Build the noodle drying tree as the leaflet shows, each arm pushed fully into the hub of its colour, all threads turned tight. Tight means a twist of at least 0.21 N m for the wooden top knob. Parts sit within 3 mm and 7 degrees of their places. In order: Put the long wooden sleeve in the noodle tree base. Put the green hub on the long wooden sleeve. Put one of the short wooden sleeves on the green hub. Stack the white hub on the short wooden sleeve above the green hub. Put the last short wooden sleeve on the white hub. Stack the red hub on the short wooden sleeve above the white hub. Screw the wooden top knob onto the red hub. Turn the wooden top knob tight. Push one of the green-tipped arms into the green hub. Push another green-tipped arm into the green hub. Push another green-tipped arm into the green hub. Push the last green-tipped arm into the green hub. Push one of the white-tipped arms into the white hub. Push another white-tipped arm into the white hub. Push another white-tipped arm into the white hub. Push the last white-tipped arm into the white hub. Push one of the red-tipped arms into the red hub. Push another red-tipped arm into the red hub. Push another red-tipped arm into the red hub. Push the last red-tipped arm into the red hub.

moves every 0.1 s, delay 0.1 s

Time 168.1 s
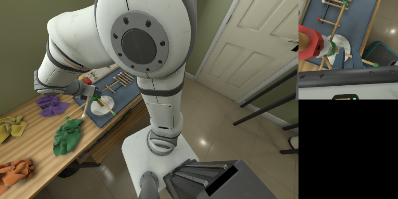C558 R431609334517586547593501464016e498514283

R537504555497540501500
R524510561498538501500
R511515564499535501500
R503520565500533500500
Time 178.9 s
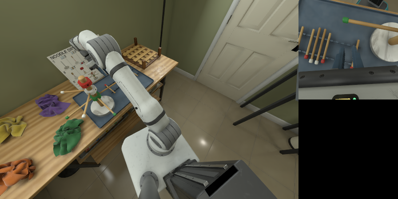C558 R423631390546586479459500409016e458555337

R540539537500515499500
R536537535500513499500
R531534529500510499500
R520530520500506500500
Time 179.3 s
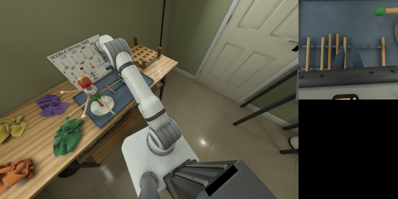C558 R439646404542585469440500420016e464565351

R511525511500503500500
R504515504
hold
hold
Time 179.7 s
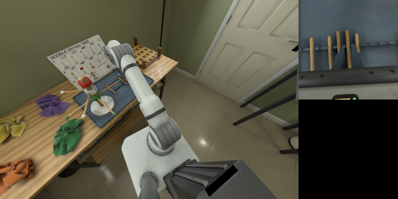C558 R445657410540585466435500424016e466572357

hold
hold
R500508500
R500516500
